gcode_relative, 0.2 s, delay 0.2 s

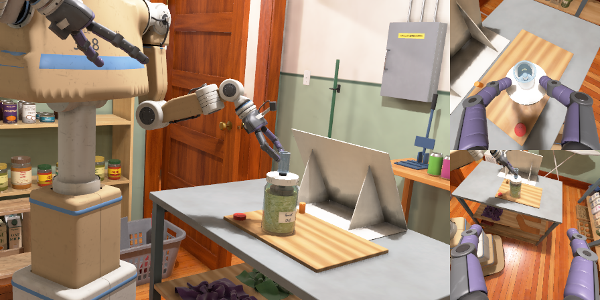R 353 -234 498, 27 75 -60, 96 -26 10, 126, tips 0 -74 146, 0 74 147. L 451 348 238, 66 12 -74, 15 -99 -2, 41, tips 0 30 145, 0 -28 146. Base. Camera 982 -933 530, -47 86 -20, 87 50 7

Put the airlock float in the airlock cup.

T1 G91 G1 X-0.4 Y1.6 Z0.4
T2 G91 G1 X-15.6 Y37.5 Z-6.9 A4.1 B1.0 C-1.1 S42.8
